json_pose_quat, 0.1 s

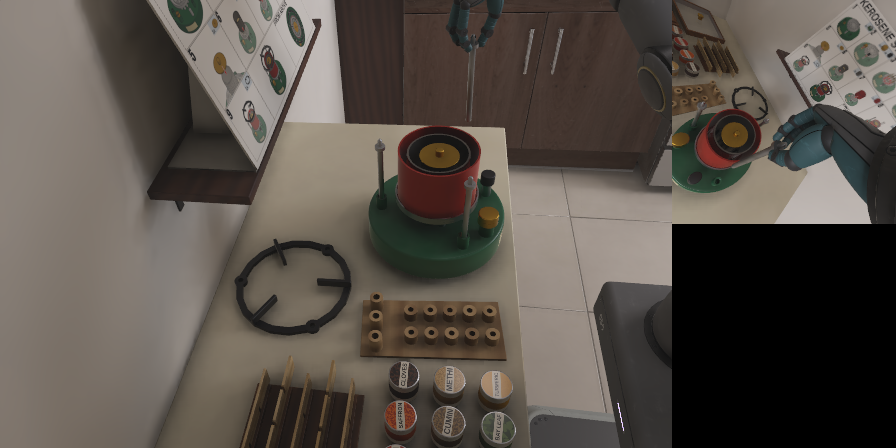R 404 -303 363, 0 0 -100, 92 40 0, 11, tips 13 28 104, 20 51 105, 5 51 105. Base. Camera 451 492 775, 17 -68 -71, -98 -16 -9
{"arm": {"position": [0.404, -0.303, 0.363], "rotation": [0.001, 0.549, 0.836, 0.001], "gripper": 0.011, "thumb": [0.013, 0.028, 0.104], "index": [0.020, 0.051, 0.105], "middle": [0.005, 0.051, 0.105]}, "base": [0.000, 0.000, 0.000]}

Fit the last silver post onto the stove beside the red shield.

{"arm": {"position": [0.394, -0.322, 0.312], "rotation": [0.001, 0.520, 0.854, 0.001], "gripper": 0.000, "thumb": [0.014, 0.038, 0.101], "index": [0.019, 0.047, 0.104], "middle": [0.005, 0.046, 0.102]}}
